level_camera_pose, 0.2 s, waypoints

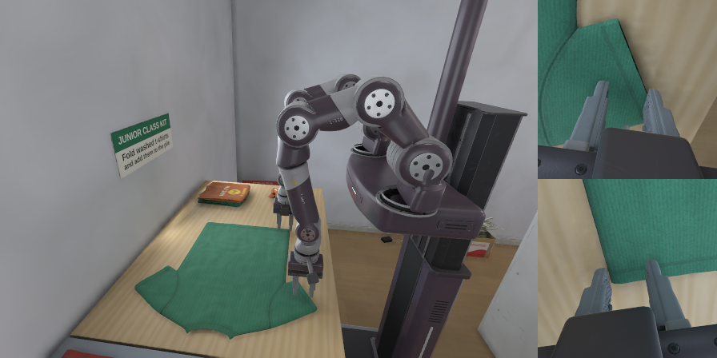R 78 614 906, 2 100 0, -99 2 12, 37. L 114 612 572, 1 100 0, 99 -1 -13, 37. Base. Camera 647, 1 40 91, 100 -2 0
R520653476502600500401502512037 L528653393501600500599499487037 B500500500

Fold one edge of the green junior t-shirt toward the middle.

R520656477501600500401501512037 L528656393501600500599499487037
